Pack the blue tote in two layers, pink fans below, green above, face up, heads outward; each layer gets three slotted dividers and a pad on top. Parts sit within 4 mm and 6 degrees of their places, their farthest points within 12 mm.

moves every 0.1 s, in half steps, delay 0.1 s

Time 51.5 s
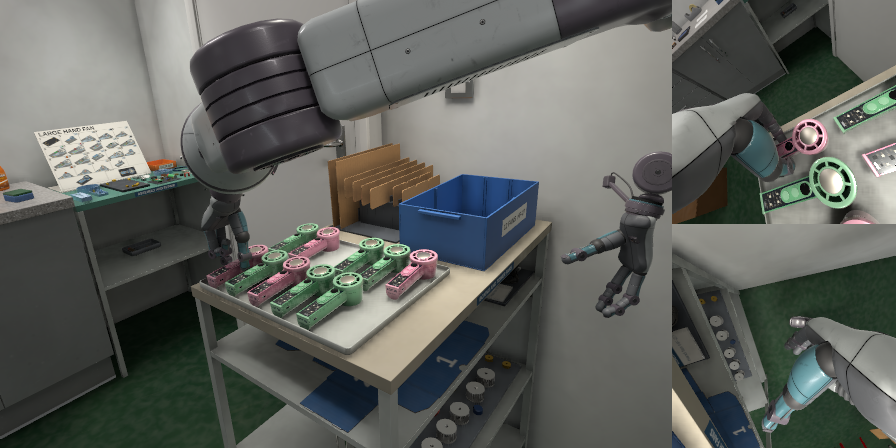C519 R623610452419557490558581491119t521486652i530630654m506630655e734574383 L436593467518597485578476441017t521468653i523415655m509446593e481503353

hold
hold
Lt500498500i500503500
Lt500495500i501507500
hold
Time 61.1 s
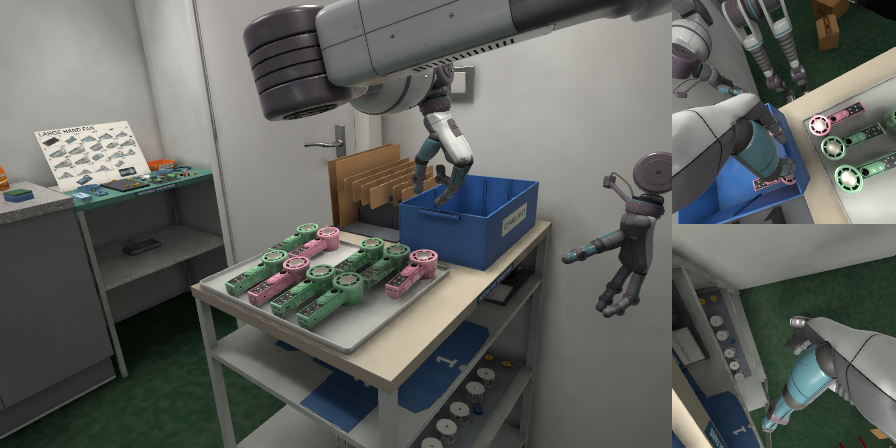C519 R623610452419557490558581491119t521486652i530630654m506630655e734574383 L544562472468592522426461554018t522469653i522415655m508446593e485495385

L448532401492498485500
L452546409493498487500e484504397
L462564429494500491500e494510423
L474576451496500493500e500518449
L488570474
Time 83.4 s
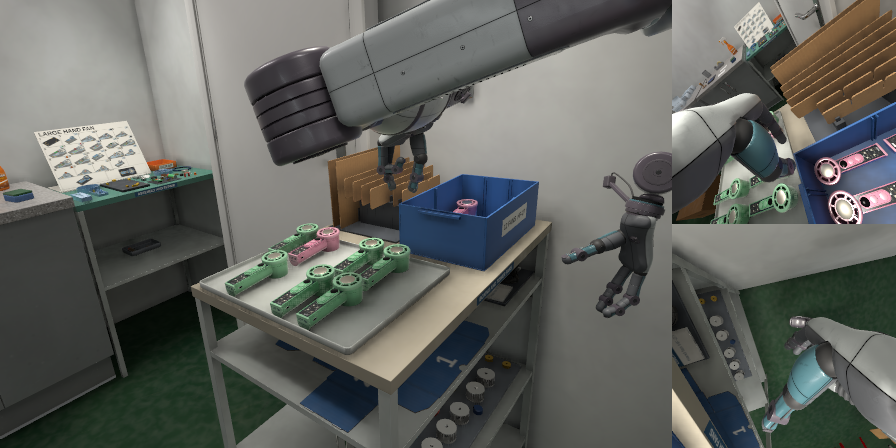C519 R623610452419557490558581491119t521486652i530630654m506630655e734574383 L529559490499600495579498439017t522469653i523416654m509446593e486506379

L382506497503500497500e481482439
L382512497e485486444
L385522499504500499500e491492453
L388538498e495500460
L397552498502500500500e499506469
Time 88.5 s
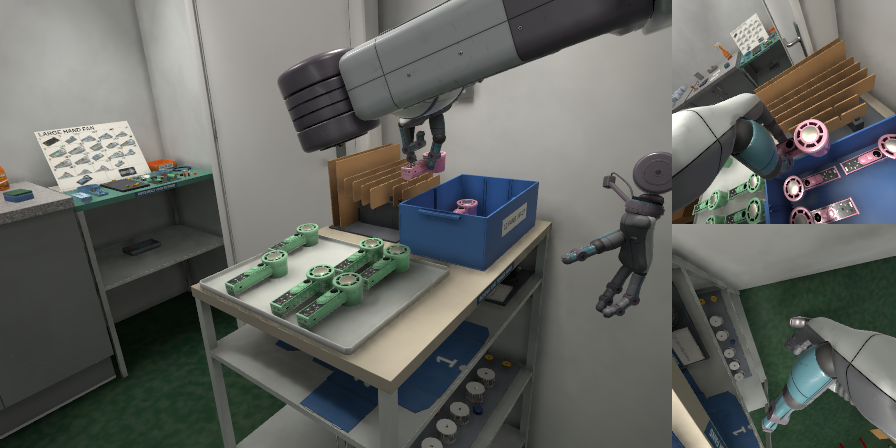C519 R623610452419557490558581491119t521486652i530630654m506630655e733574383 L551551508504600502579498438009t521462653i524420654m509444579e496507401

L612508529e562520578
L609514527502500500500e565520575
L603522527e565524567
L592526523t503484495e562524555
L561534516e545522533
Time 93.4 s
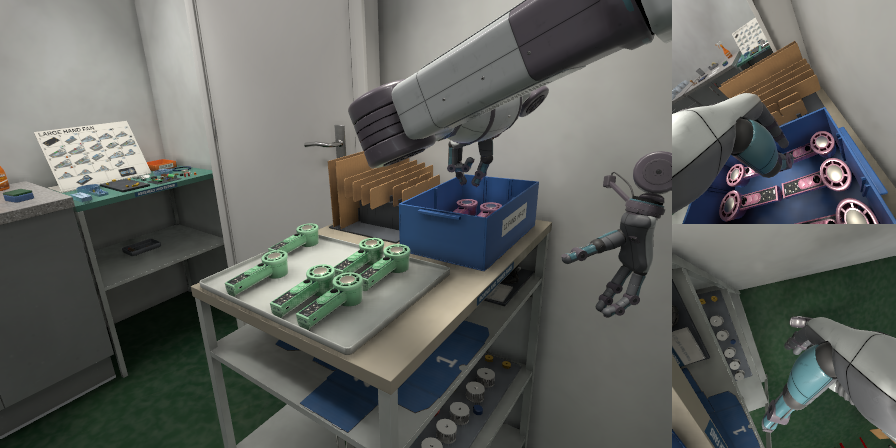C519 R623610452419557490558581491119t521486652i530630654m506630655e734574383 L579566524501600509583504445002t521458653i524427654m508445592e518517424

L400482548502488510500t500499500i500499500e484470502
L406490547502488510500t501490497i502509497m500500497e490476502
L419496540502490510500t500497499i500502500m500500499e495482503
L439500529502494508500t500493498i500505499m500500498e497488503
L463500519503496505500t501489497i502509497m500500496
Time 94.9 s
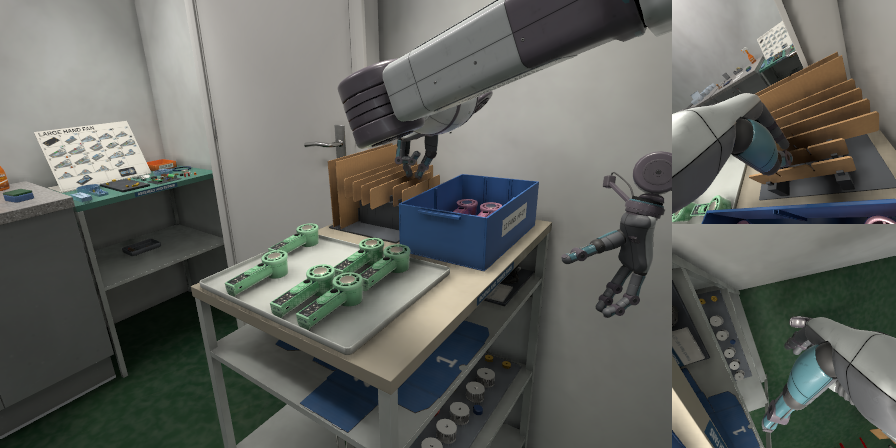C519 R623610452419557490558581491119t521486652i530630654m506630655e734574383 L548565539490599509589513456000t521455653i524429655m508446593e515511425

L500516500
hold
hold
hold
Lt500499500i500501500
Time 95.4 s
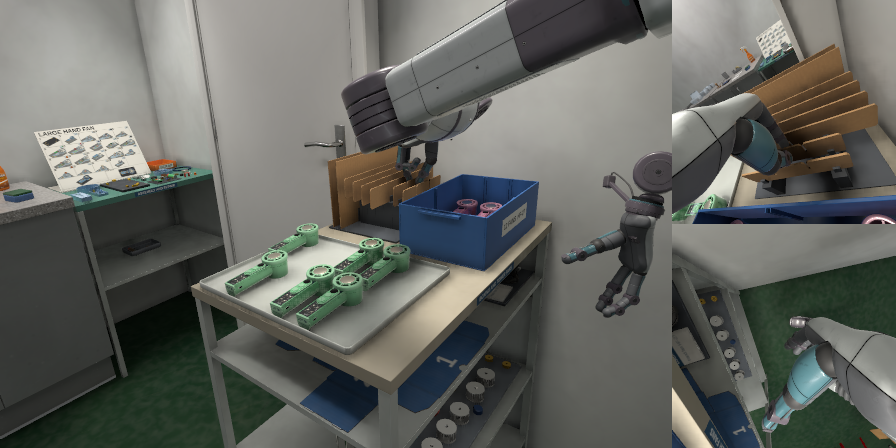C519 R623610452419557490558581491119t521486652i530630654m506630655e733574383 L549569540490599509589514456000t521455653i524429655m508446593e516513425

Lt500496500i500504500
hold
Li501505500
L500498500t500501500i500501500
L498484500500500498500t501496499i501506498m500500498
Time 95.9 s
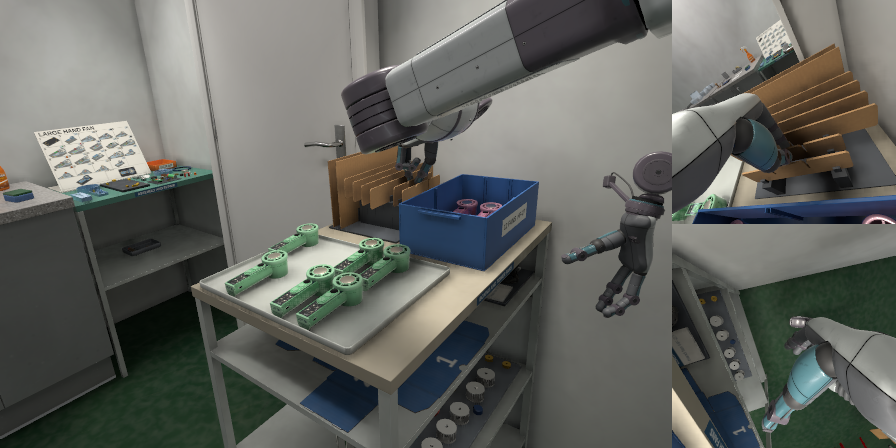C519 R623610452419557490558581491119t521486652i530630654m506630655e734574383 L549569540489599509589514456000t521452653i524431655m508446593e516513425

L497466503499502494500t502490497i502510496m500501496e490478502
L497452503t502486495i502512495
L501444498497504497500m500500496
L511434487498516499500i502512496m500500496
L519422477500530498500m500500496e459460475
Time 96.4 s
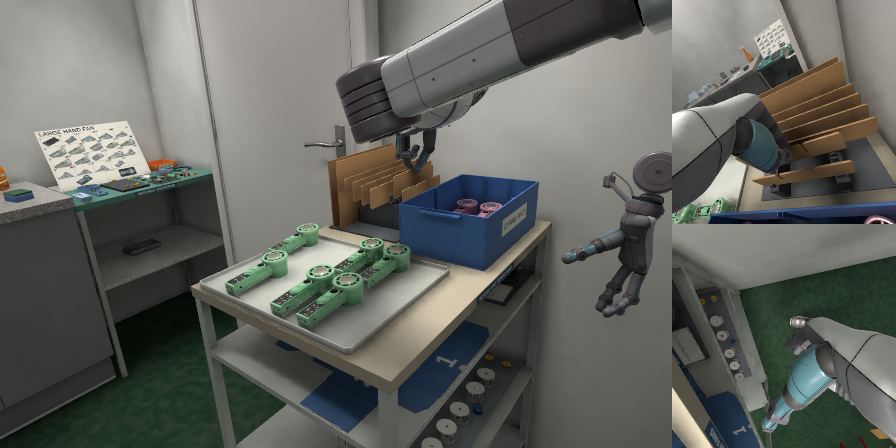C519 R623610452419557490558581491119t521486652i530630654m506630655e734574383 L548560540493599508588510454000t521451652i525433654m508446589e513508425

L528432462501546498500m500500496e446460455
L534452453501558498500m500500496e442472440
L537472450500562498500e445482433
L538484452499562496500m500500496e451488433
L540492453499564496500e455490433
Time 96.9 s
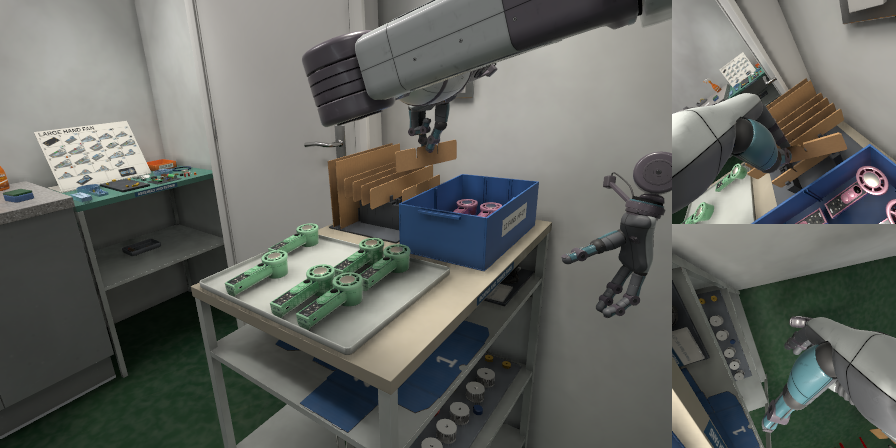C519 R623610452419557490558581491119t521486652i530630654m506630655e734574383 L556544530497599511561510421000t521451652i525434655m508446582e500500413

L540498451499564494500e460490434
L540500451499564494500m500498499e463490439
L538504452499564496500e468490444
L540510451499564496500e474488451
L538510454499562494500e478484460
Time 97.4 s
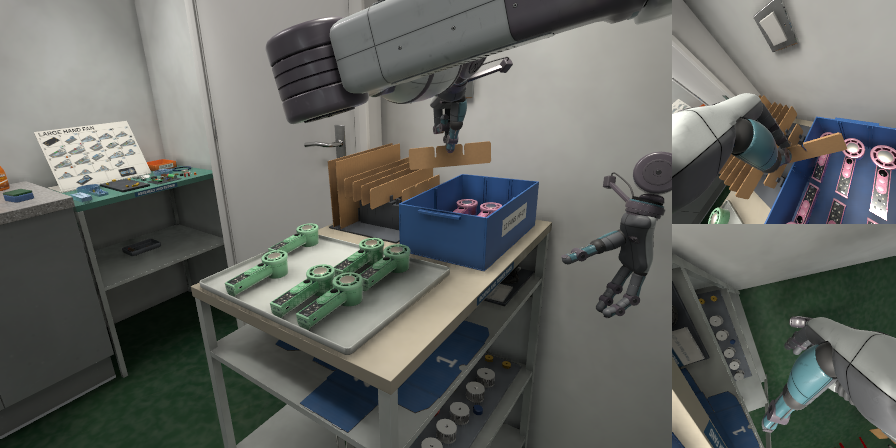C519 R623610452419557490558581491119t521486652i530630654m506630655e734574383 L568544517504599509507509401000t521451652i525434655m508444579e491497397

L537520456499560494500e484490469
L534530461499554494500e489498480
L524538472499538496500e497506488
L513544485497522497500e501514494
L505528495
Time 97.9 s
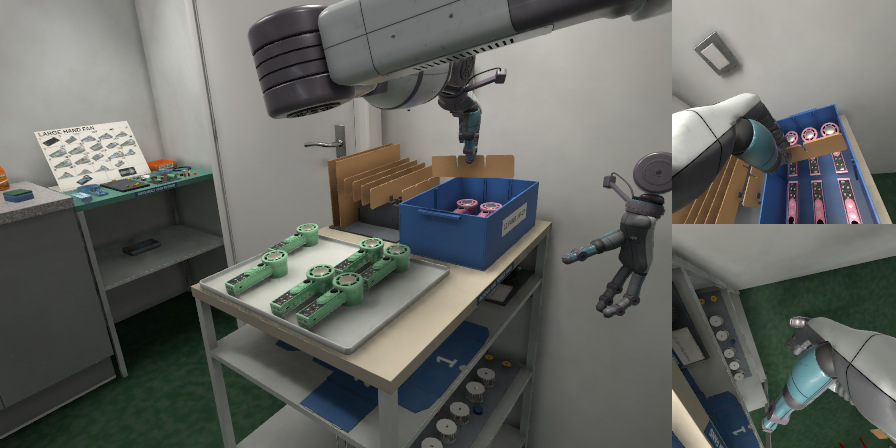C519 R623610452419557490558581491119t521486652i530630654m506630655e734574383 L577550506510599505459509409000t521451652i525434655m508444579e487495390

hold
L500500500500500500500
hold
hold
L500508498506500501500
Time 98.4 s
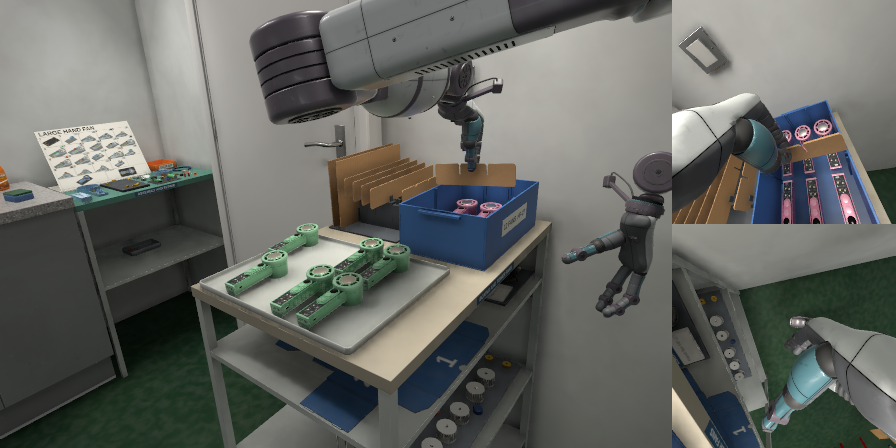C519 R623610452419557490558581491119t521486652i530630654m506630655e734574383 L577553505511599504456508411000t521451652i525434655m508444579e487496390

L499516496511500502500
L501520496508500500500
L500518498
L499512502502500501500
L499508502
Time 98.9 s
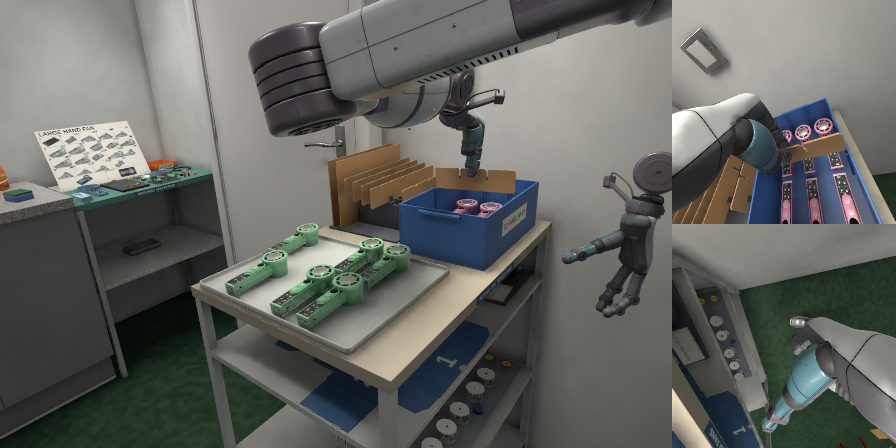C519 R623610452419557490558581491119t521486652i530630654m506630655e734574383 L577557504510599509456513411000t521451652i525434655m508444579e487500387

L502510500503500503500
L503516495505500505500
L503512495505500505500
hold
L500498502
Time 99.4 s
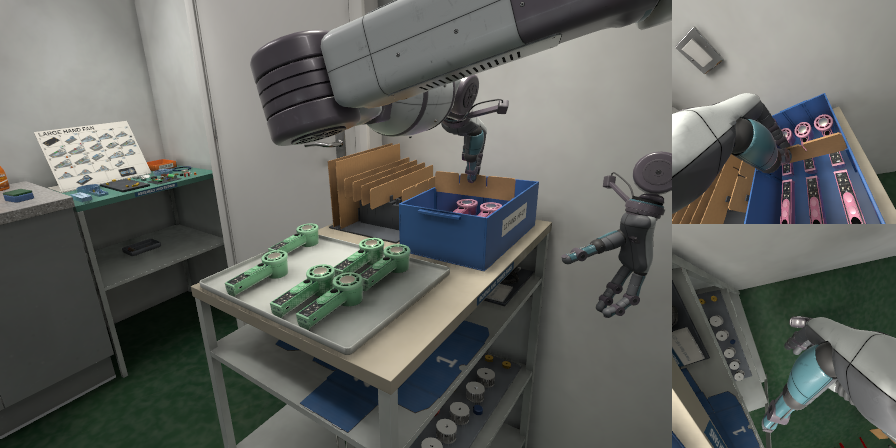C519 R623610452419557490558581491119t521486652i530630654m506630655e734574383 L578560504507599513455515412000t521451652i525434655m508444579e488502386

hold
hold
hold
L500520500498500500500
L500542502496500501500
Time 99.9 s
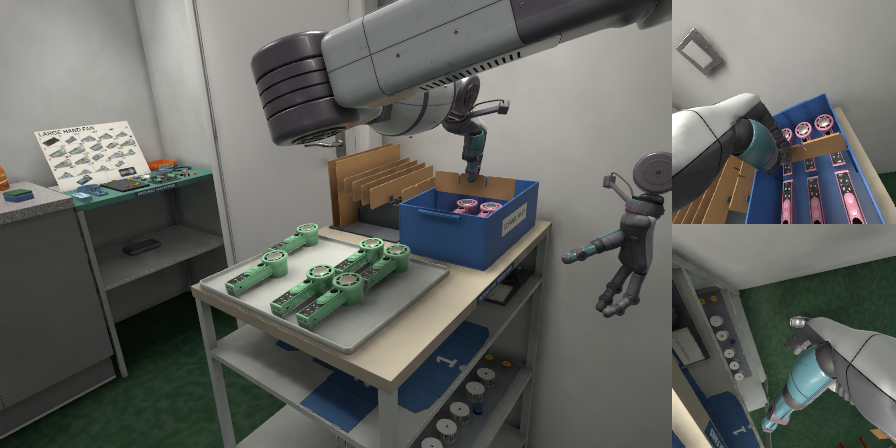C519 R623610452419557490558581491119t521486652i530630654m506630655e734574383 L578560504507599513455515412000t521451652i525434655m508444579e488502387

L502558501e509522504
L502560500t503488496e508524500
L500562500
L500562498
L500558498
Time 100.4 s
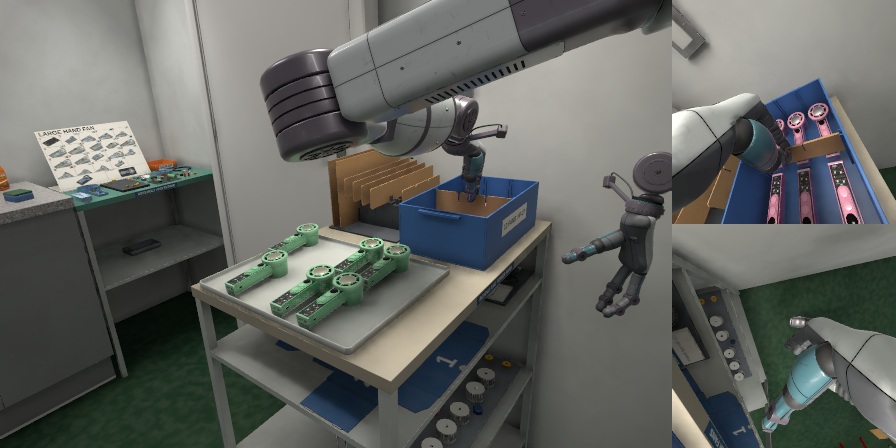C519 R623610452419557490558581491119t521486652i530630654m506630655e734574383 L578574505507599511455513412000t522451652i525434655m508444579e490509387

L500554500
L500542500
L500528500
L500512500
L500504500
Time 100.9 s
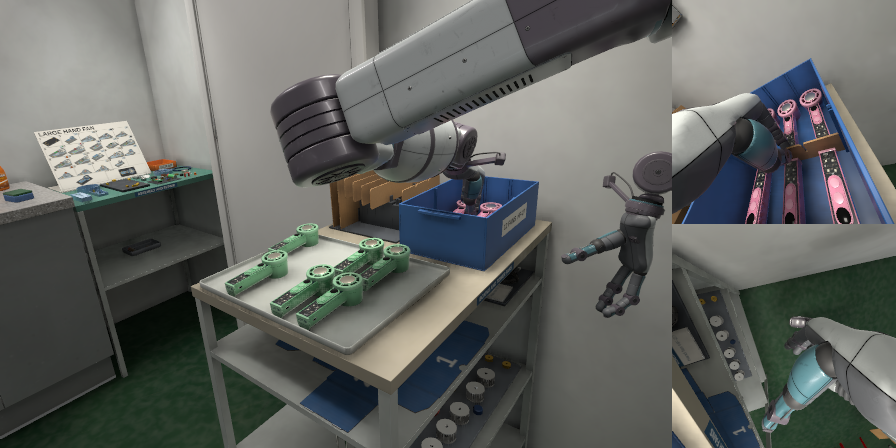C519 R623610452419557490558581491119t521486652i530630654m506630655e733574383 L578587505507599511455513412000t522451652i525434655m508444579e493516386

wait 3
Lt501494498i500506498
Lt501500500i500501500
Lt500501500i500499500
hold
Lt500501500i500499500
Li500499500
L500492500
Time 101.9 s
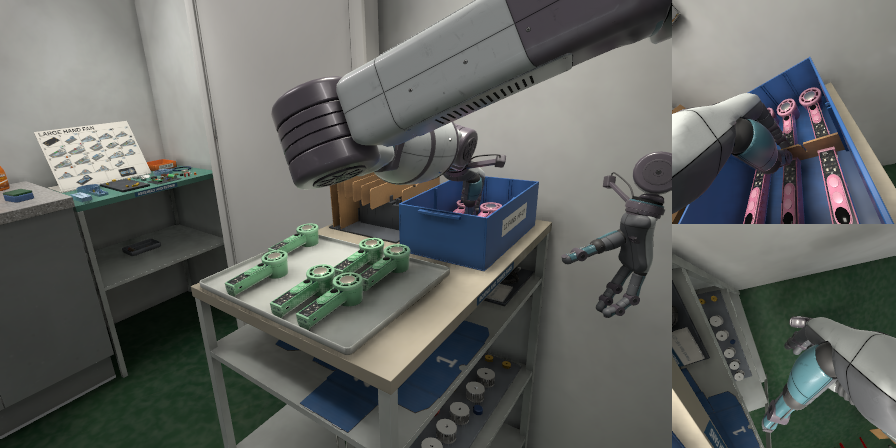C519 R623610452419557490558581491119t521486652i530630654m506630655e734574383 L578587504507599511455513412000t521454653i525432655m508444579e493516386

L500476500
L500454502499500502500e490468511
L500436502493500504500
L502426501489500505500
L502422501487500507500
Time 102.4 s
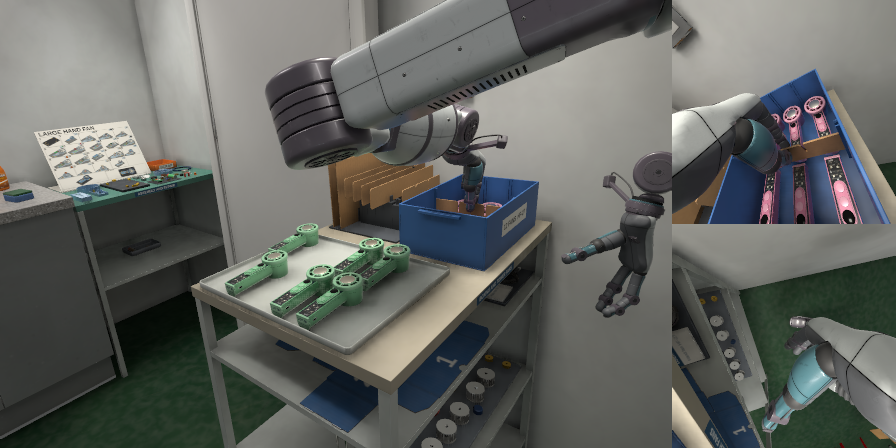C519 R623610452419557490558581491119t521486652i530630654m506630655e733574383 L578576505505600508455509411000t521454653i525431655m508444579e491510388

L502430501487500507500
L503444503489500505500e499452529
L502466501
hold
L500500498498500500500
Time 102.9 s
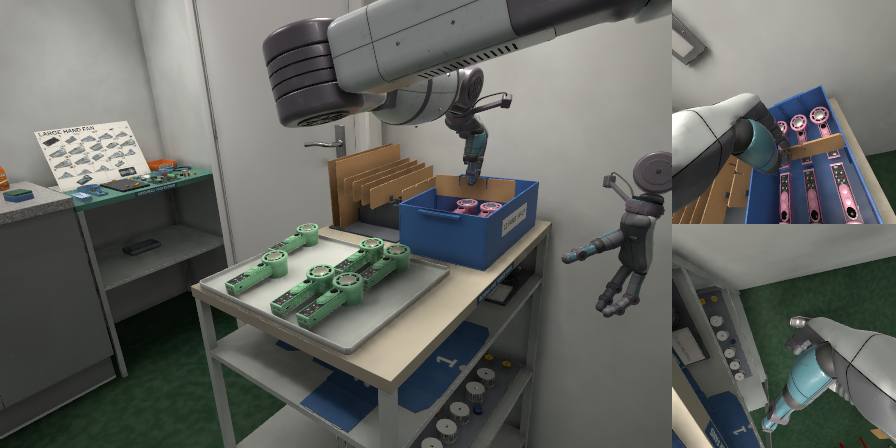C519 R623610452419557490558581491119t521486652i530630654m506630655e733574383 L578562505500600500455500411000t521454653i525431655m508444579e490498395

hold
hold
hold
hold
Lt500506502i500491502m500502505
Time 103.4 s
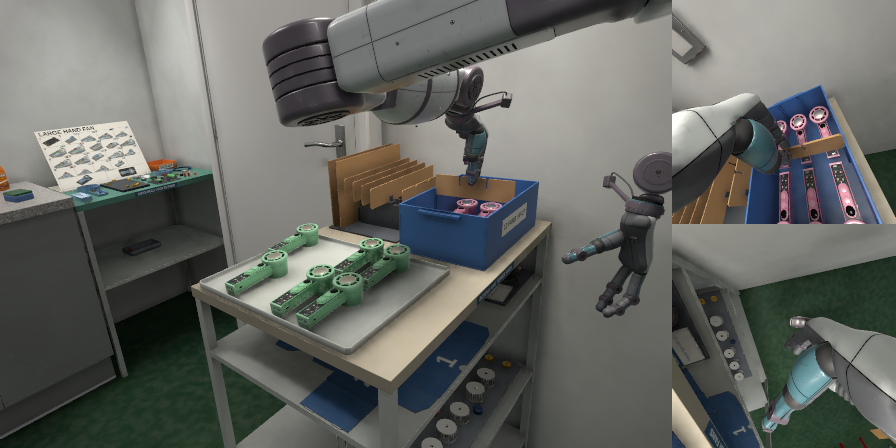C519 R623610452419557490558581491119t521486652i530630654m506630655e734574383 L578562505500600500455500411000t521454653i525431655m508444579e490498395

Lt500524504i499471504m499505525
Lt500542502i505453501m498480559
Lt501546499i505454497m500437567
Lt501536496i507469495m501425544
Lt500521496i505485496m502448513
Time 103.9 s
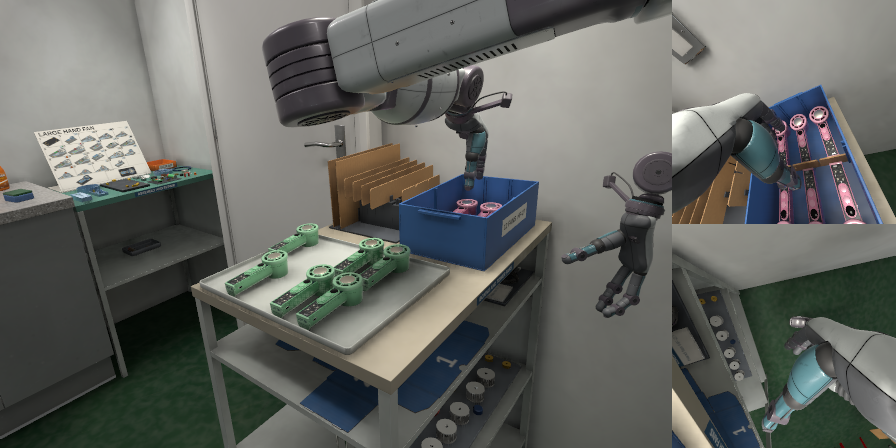C519 R623610452419557490558581491119t521486652i530630654m506630655e734574383 L578562505500600500455500411086t522500655i529379656m507407651e490498395

Lm501477500
hold
hold
L488490509502490500500t500498500i501506501m501502500
L476484520506478499500t500495501i501509501m501506500
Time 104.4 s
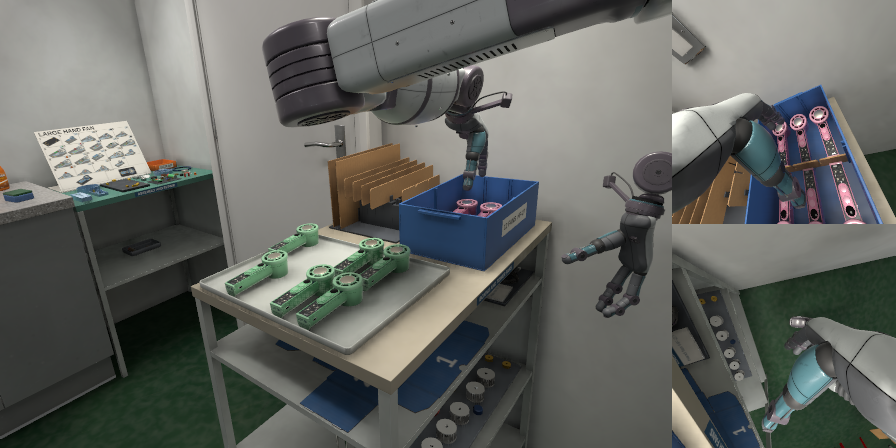C519 R623610452419557490558581491119t521486652i530630654m506630655e734574383 L578562505500600500456500410119t521514652i533370653m509370655e490498395

L460484532509464496500t500492501i500511501m500509500
L446490542514450497500t500491501i500510500m500510500
L437494548516442498500t500490501i500510500m500511500
L436496552516438500500t500490500i500510500m500511500
L437498554517436502500t500489500i500510500m500511500e520540514
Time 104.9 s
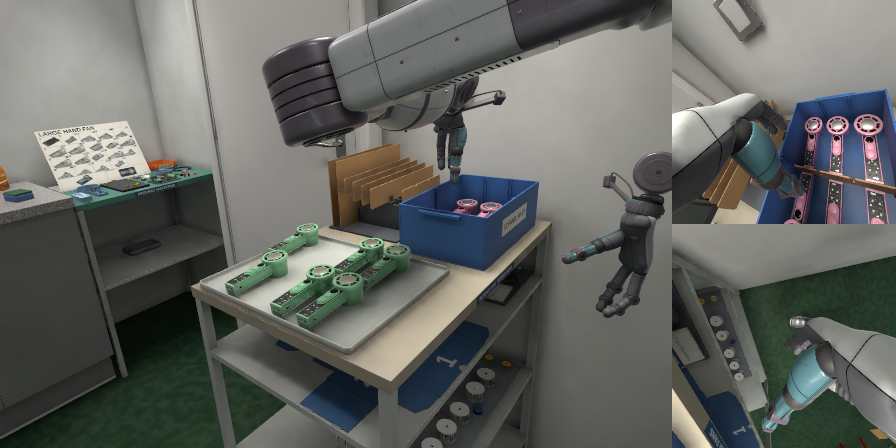C519 R623610452419557490558581491119t521486652i530630654m506630655e734574383 L565558516501599510496510401094t522501653i534388654m509385655e490504392

L437498556519436504500t500489500i500510500m500510500e527538526
L439500556518438508500t500489500i500511500m500510500e534538537
L439502554517438510500t500489500i500511500m500511500e541536550
L443502553515438511500t500490500i500511500m500511500e544530557
L448502549513444511500t500490500i500511500m500511500
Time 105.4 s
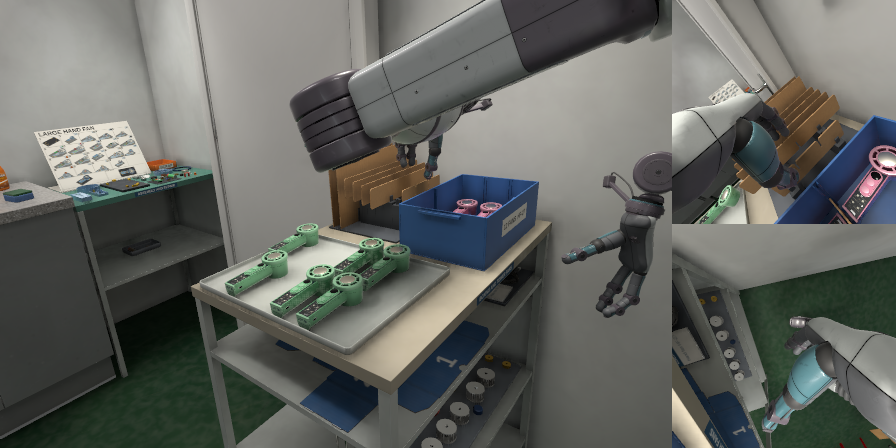C519 R623610452419557490558581491119t521486652i530630654m506630655e733574383 L547558531488597522550525417059t521484653i534405655m509402655e498514400

L460500540511456510500t500491500i500511500m500511500
L472500529506468509500t500490500i500511500m500511500
L485500516504482507500t500490500i500510500m500511500
Lt500489500i500510500m500511500
L500500500500498502500t500489500i500505500m500507500
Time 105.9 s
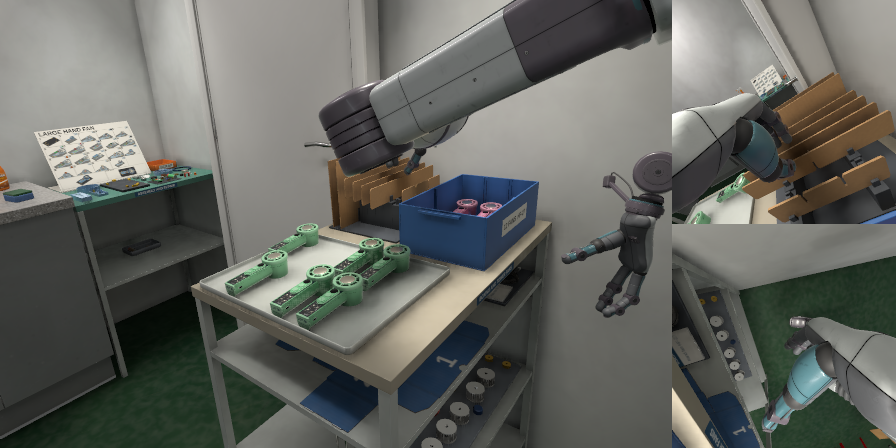C519 R623610452419557490558581491119t521486652i530630654m506630655e733574383 L539558539476594523571534438027t522468654i534423655m509420655e507518411

Lt500489500i500505500m500506500
Lt500499499m500502499
Lt500496498i499505499m500505498
L500504500t500497500i500501500m500502500
L498514500t500497500i500501500m500501500
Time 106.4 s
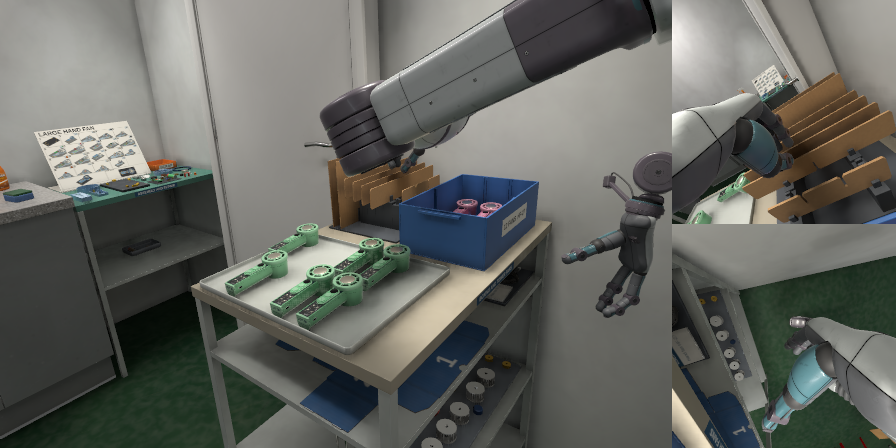C519 R623610452419557490558581491119t521486652i530630654m506630655e734574383 L539558539475594523571534438008t522458652i533430654m509428653e508518412

L499526502498500500500t500493498i500503499m500502499e505504503
L500530502t499500500i500499500m500500501e505506503
L500526502t500499500i500499500m500501500e504508501
L502526500t501496499i499501499m500502499
L502520500500500502500t500501501i500499500m500499500
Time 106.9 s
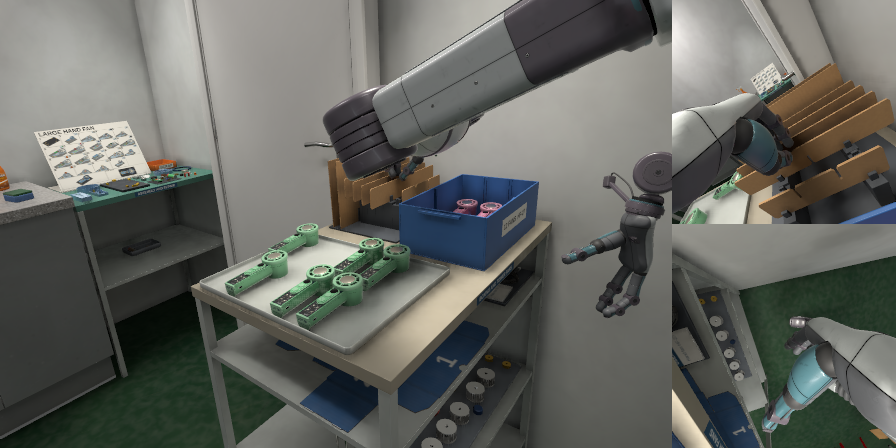C519 R623610452419557490558581491119t521486652i530630654m506630655e734574383 L538565539475594522571534438004t521454652i533430654m509430654e508520412

L503518497
L505514495i501497501
hold
L500500500
Li500501500
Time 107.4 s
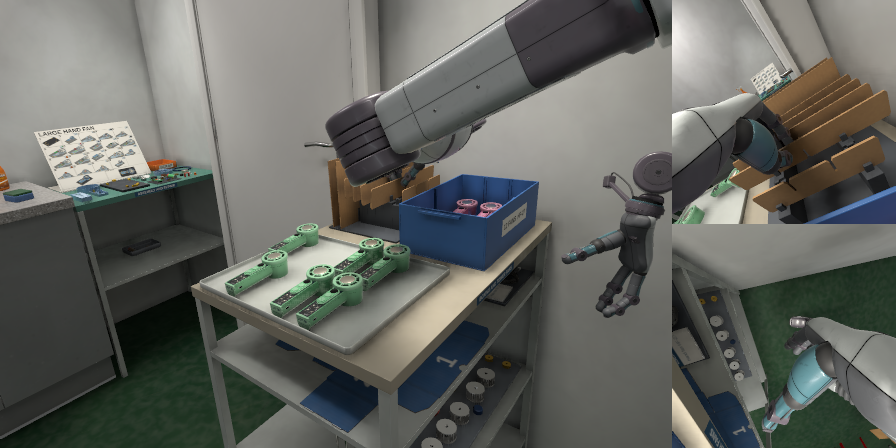C519 R623610452419557490558581491119t521486652i530630654m506630655e734574383 L539568539474594522571534438007t521456653i534428655m509428654e509522411

hold
hold
hold
Lt500498500i500502500m500501500
Lt500495500i500505500m500505500
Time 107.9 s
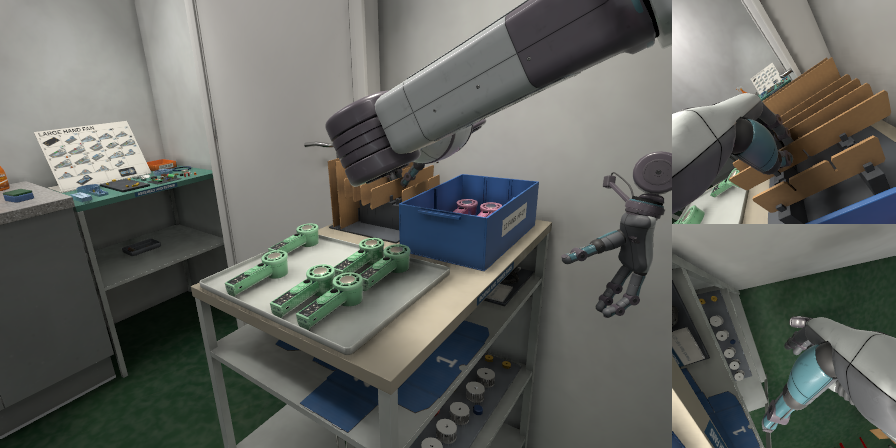C519 R623610452419557490558581491119t521486652i530630654m506630655e734574383 L539568539474594522571534438006t521456653i534429655m509428654e509522411

Lt500495500i500505500
Lt500495500i500503500m500505500
Lt501493498i499504499m500502499
Lt502480492i497510496m499508495
Lt504469486i496516493m498513492
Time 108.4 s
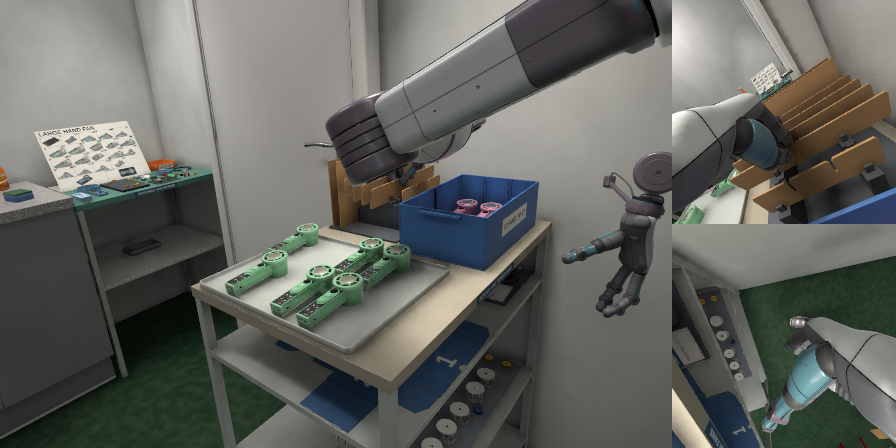C519 R623610452419557490558581491119t521486652i530630654m506630655e734574383 L539568539474594522571534438000t521452654i534433655m509432655e509522411

Lt504467484i496517492m498515491
L500500500500500498500t505467485i496518492m498516492
L498498500492500492500
L495494503486500483500
L495484503483500481500
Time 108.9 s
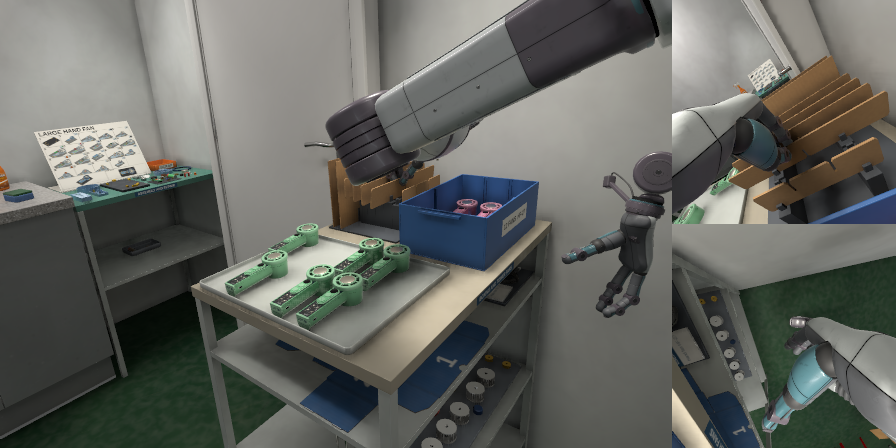C519 R623610452419557490558581491119t521486652i530630654m506630655e734574383 L539568539478596519572529437000t520450653i533433655m507433654e509522412

L499472502488500484500e495476512
L500460502494500491500
L503450495
L522442478
L539442458498500499500e488482495
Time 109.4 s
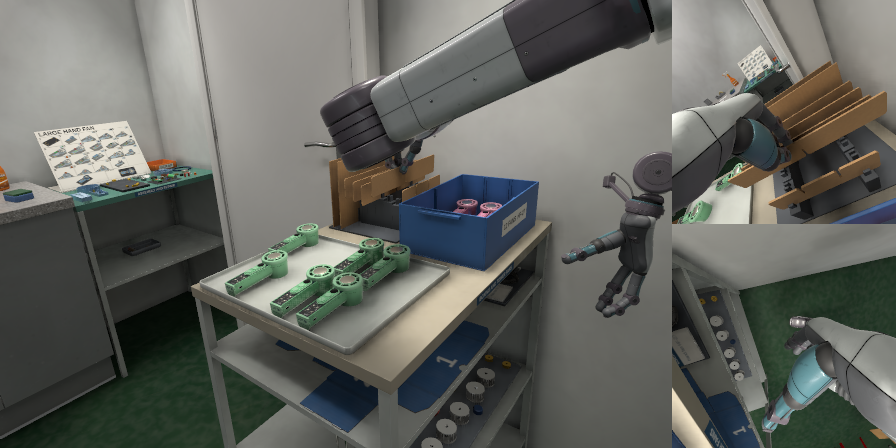C519 R623610452419557490558581491119t521486652i530630654m506630655e733574383 L540558538487599511574517435000t520451653i533434655m507433654e508517413

L559454437497500497500e487490489
L571468419e490504484
L578488412497500497500e496518484
L580492413497500495500e501522487
L582500413497500495500e508526490
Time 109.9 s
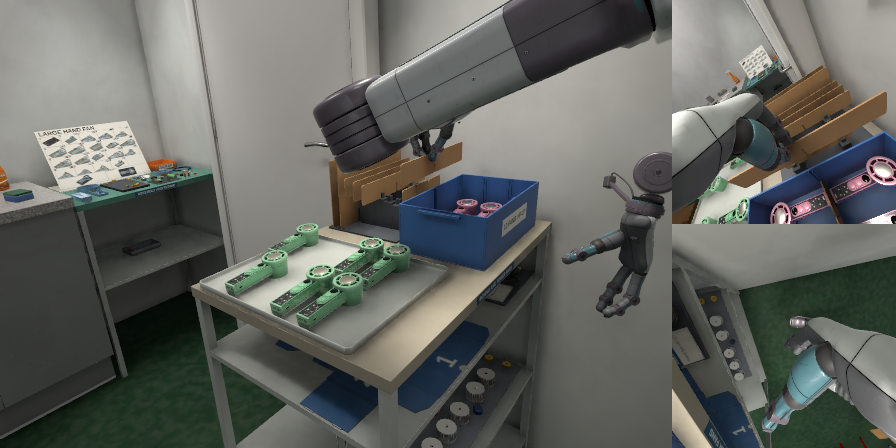C519 R623610452419557490558581491119t521486652i530630654m506630655e734574383 L557549519490599511575515435000t520451653i533434655m507433654e505516410

L580506413497500495500e511528493
L575510416t504467484e516528496
L568516424495500497500e518532498
L553520444e516528498
L535528465497500497500e512524497
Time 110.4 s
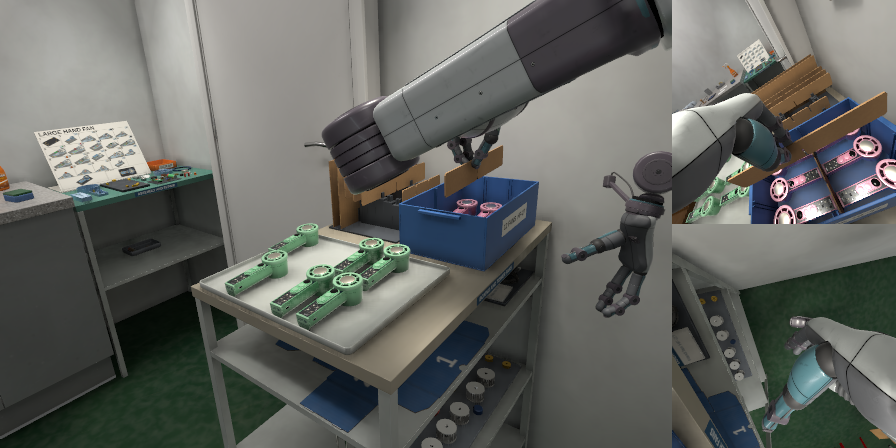C519 R623610452419557490558581491119t521486652i530630654m506630655e734574383 L577551497494599510575511435000t520451653i533434655m507433654e508524408

L517518484e506514499
L505506495e504504499
hold
L500502500498500500500
hold
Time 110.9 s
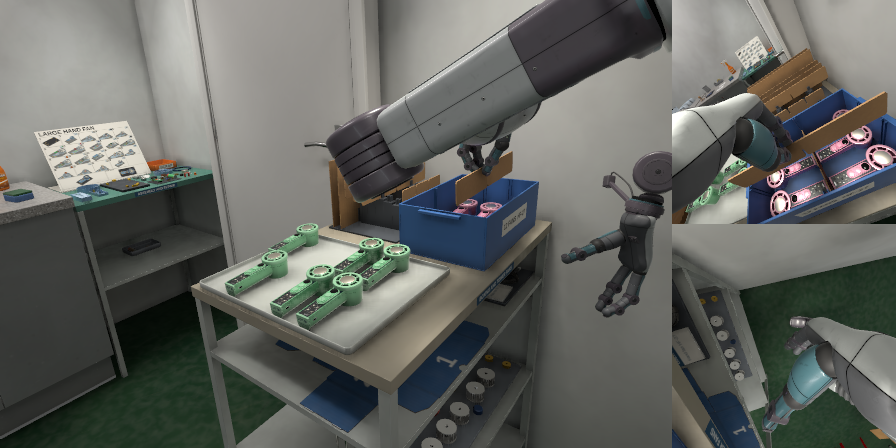C519 R623610452419557490558581491119t521486652i530630654m506630655e733574383 L580554494495599509575510435000t520451653i533434655m507433654e510527407

hold
hold
hold
hold
hold
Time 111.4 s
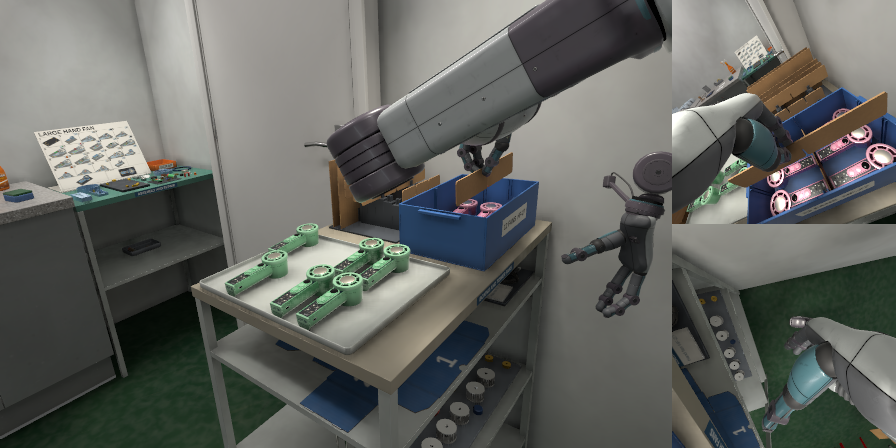C519 R623610452419557490558581491119t521486652i530630654m506630655e734574383 L580554494495600508575509434000t520451653i533434655m507433654e510527407

hold
hold
hold
hold
hold
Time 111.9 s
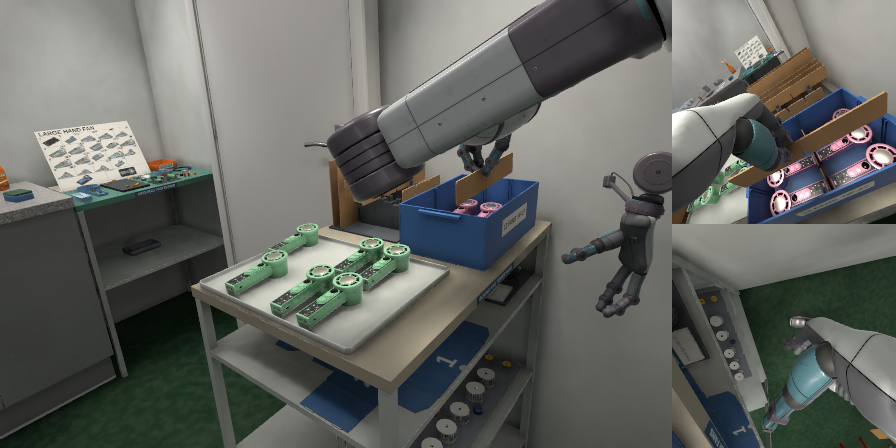C519 R623610452419557490558581491119t521486652i530630654m506630655e734574383 L580554494495600508575509434000t520451653i533434655m507433654e510527407

hold
L502506500502500501500
L502514501505500505500
L502520500
L500520500t504467485
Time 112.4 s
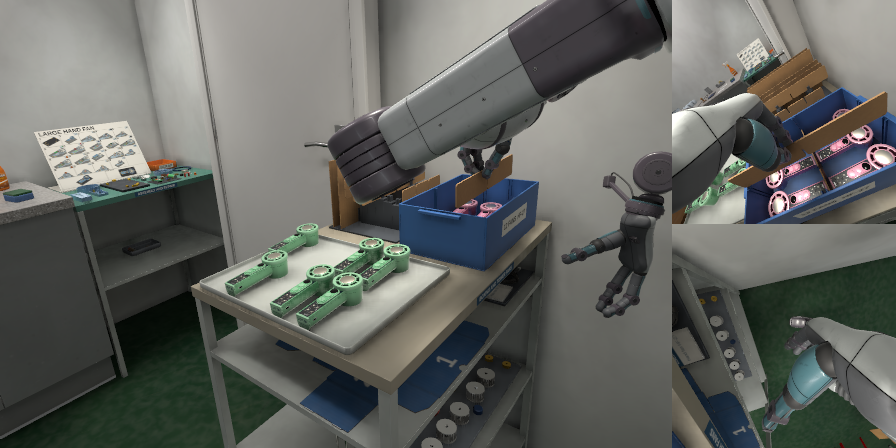C519 R623610452419557490558581491119t521486652i530630654m506630655e734574383 L580556494493599511575512435000t520451653i533434655m507433654e510527407

L498512499
L498506499
L500508500499500502500
L503514503497500503500
L503510503
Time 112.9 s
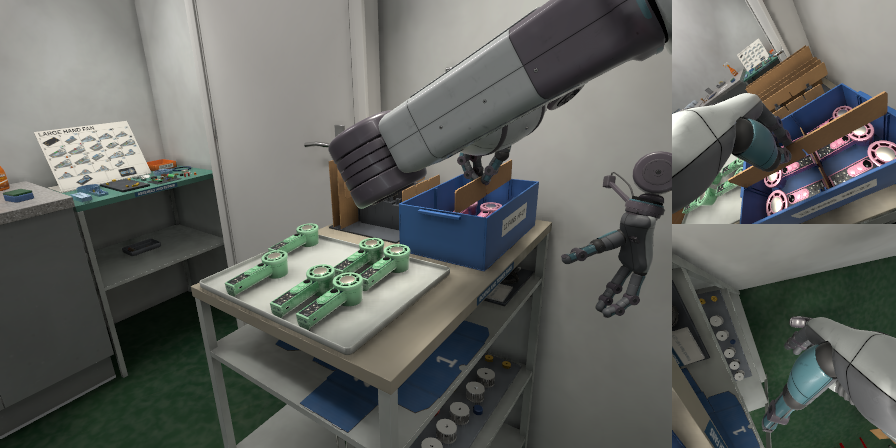C519 R623610452419557490558581491119t521486652i530630654m506630655e734574383 L580559493492599510575513435000t520451653i532434655m507433654e510529406

hold
hold
hold
hold
hold
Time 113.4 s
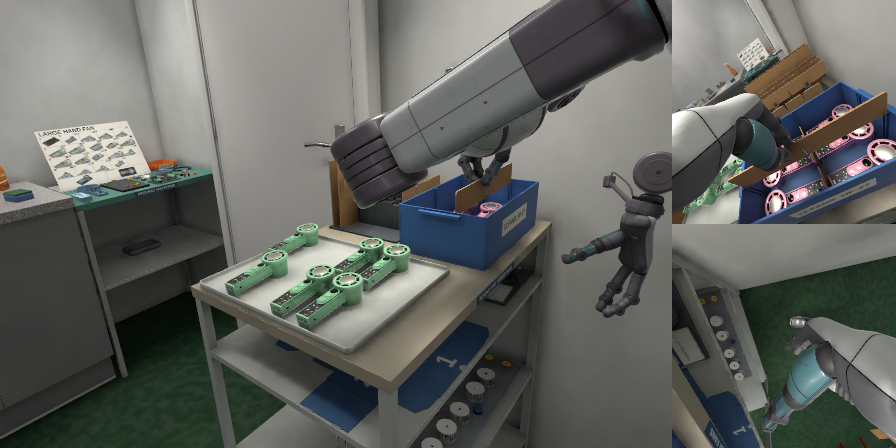C519 R623610452419557490558581491119t521486652i530630654m506630655e734574383 L580560494491599509575513435000t520451653i532434655m507433654e511529407

L500518500
L500536500
L500546498e504514493
L500546500500498502500t503467485i497518492e503510493
L500544500
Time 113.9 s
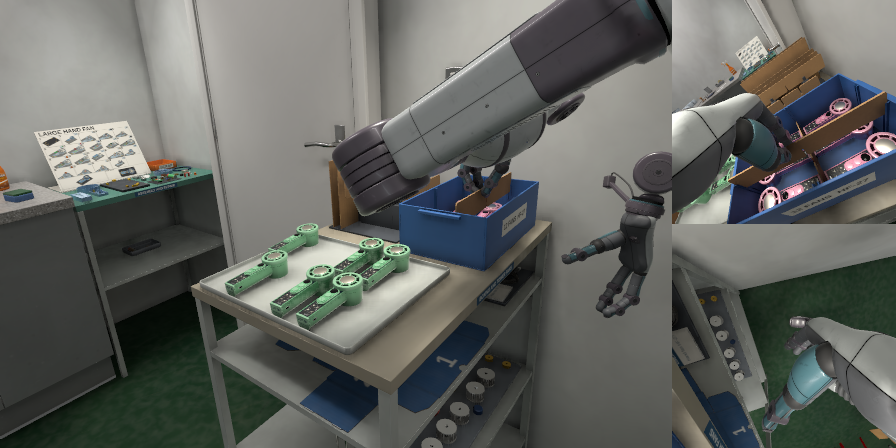C519 R623610452419557490558581491119t521486652i530630654m506630655e734574383 L580568494491599509575513435000t520451653i533434655m507433654e511532405

L502538500500500500500
L502524500
L500508500
hold
hold
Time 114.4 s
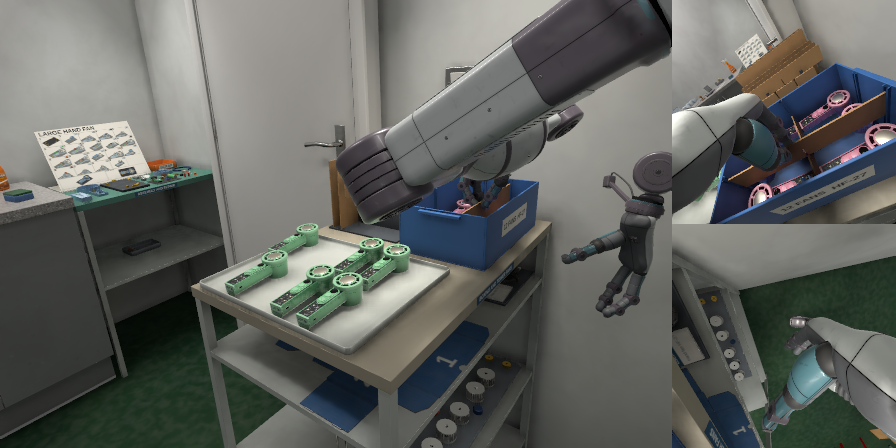C519 R623610452419557490558581491119t521486652i530630654m506630655e734574383 L580574494491599509575513435000t520451653i534434654m507434654e513534403

hold
hold
hold
hold
L500508500498500500500
